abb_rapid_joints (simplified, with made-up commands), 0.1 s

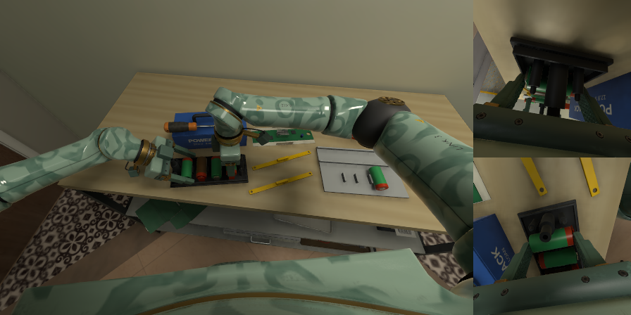R joints 76 15 -86 97 -147 110 137, 428 -13 51, 1 0 -100, -100 2 -1, 68. L joints 57 51 -76 103 -93 53 106, 430 111 30, 1 -73 -68, 100 -2 3, 82. Torso joints 319. Base. Camera 139 -7 522, 54 -5 -84, -9 -100 0
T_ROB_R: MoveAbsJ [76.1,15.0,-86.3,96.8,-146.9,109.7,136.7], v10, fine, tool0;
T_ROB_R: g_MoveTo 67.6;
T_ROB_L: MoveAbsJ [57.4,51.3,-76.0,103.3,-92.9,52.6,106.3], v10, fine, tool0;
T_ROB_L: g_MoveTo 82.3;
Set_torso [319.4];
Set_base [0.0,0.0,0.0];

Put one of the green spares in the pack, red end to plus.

T_ROB_R: MoveAbsJ [75.5,14.7,-86.5,95.6,-147.0,109.0,136.3], v80, fine, tool0;
T_ROB_R: g_MoveTo 57.5;
T_ROB_L: MoveAbsJ [57.3,50.2,-77.4,101.5,-94.5,52.9,107.0], v150, fine, tool0;
T_ROB_L: g_MoveTo 82.2;
Set_torso [318.0];
Set_base [0.1,-0.1,0.0];
